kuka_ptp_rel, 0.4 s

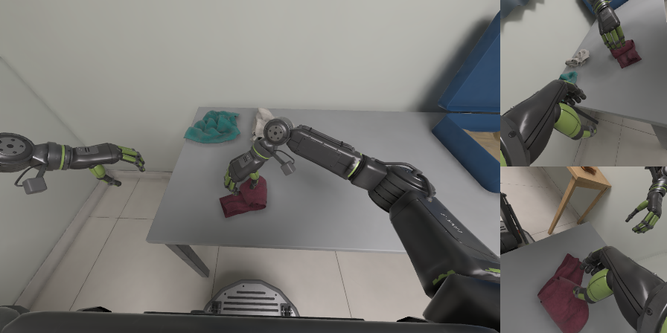R joints 64 20 -70 89 92 -74 -50, 419 32 839, 1 -1 -100, -35 94 -1, 38, tips 15 20 125, 21 73 125, 4 73 125, -13 74 122, -28 76 109. L joints 49 91 -60 104 128 -45 -57, 419 373 899, 12 -16 -98, -63 75 -20, 60, tips 15 -10 125, 21 -84 126, 4 -84 125, -12 -85 121, -28 -87 109. Torso joints 367. Base. Head 1 50. Camera 99 5 1332, 64 1 -77, 3 -100 0

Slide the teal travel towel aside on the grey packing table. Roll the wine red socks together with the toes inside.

R: PTP_REL {A1 -4.34, A2 4.99, A3 4.91, A4 0.91, A5 7.30, A6 4.56, A7 -5.16}
R: GRIP(40.3)
R: SET_thumb({thumb_x 0.0, thumb_y -1.0, thumb_z 0.0})
R: SET_index({index_x 0.0, index_y 1.2, index_z 0.0})
R: SET_middle({middle_x 0.0, middle_y 0.9, middle_z 0.0})
R: SET_ring({ring_x 0.0, ring_y 1.1, ring_z 0.0})
L: PTP_REL {A1 -0.02, A2 -0.01, A3 -0.03, A4 -0.07, A5 0.09, A6 0.00, A7 -0.12}
L: GRIP(60.3)
